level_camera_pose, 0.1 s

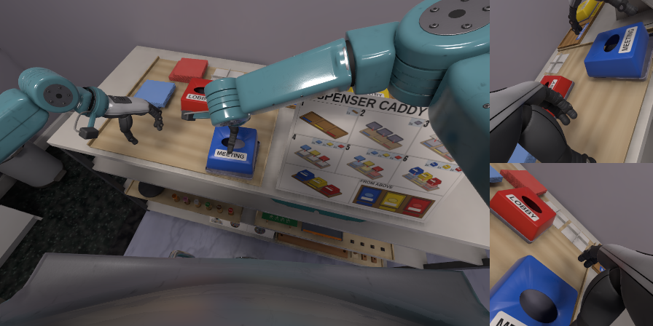R -18 439 368, 0 100 0, 26 0 97, 96, tips 15 -31 112, 21 124 112, 4 124 113. L -273 444 365, -1 100 -1, -69 -1 -72, 59, tips 14 -4 124, 21 -78 125, 4 -78 125. Base. Camera 567, 0 86 51, 100 0 0
R495610342500600500526500597096t500500500i500500500m500500500 L432611341499600499431499428059t500500500i500500500m500500500 B500500500

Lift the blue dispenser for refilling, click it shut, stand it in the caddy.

R492611338500600500526500597096t499500499i501500500 L426611342500600500428500431059t500501500
